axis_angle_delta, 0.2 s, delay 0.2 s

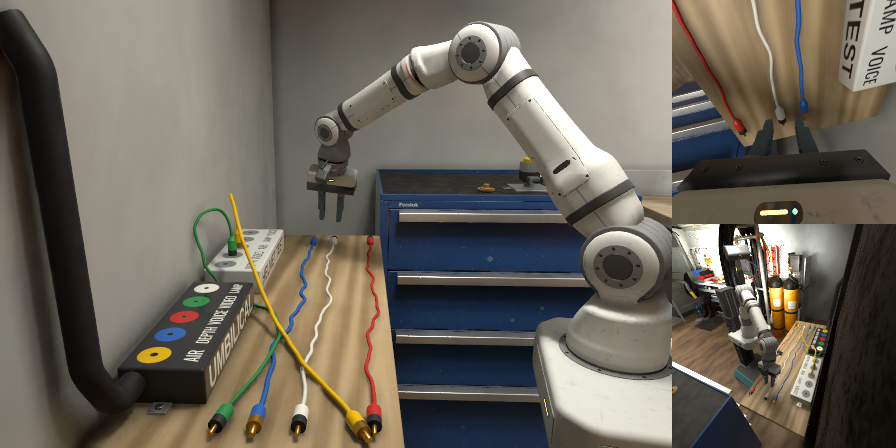R 625 -336 85, 12 -27 -95, 99 9 10, 30. Camera 297 844 379, 25 -94 -25, -97 -26 0

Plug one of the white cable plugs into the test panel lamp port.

position: -0.3 -1.5 -2.9; rotation: -0.83 0.32 0.46 13.0
